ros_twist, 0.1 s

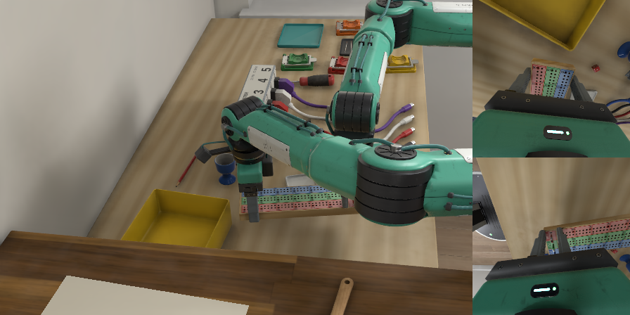R 516 131 105, -2 0 -100, 98 21 -2, 24. L 720 138 83, -1 0 -100, 21 -98 0, 80. Base. Camera 466 1082 912, 23 -78 -59, -97 -23 -9

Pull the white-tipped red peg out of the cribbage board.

right_twist: {linear: {x: 0.000, y: 0.000, z: 0.000}, angular: {x: 0.00, y: 0.00, z: 0.00}}
right_gripper: {position: 0.000}
left_twist: {linear: {x: 0.000, y: 0.000, z: 0.000}, angular: {x: 0.00, y: 0.00, z: 0.00}}
left_gripper: {position: 0.070}
cmd_vel: {linear: {x: 0.000, y: 0.000}, angular: {z: 0.00}}
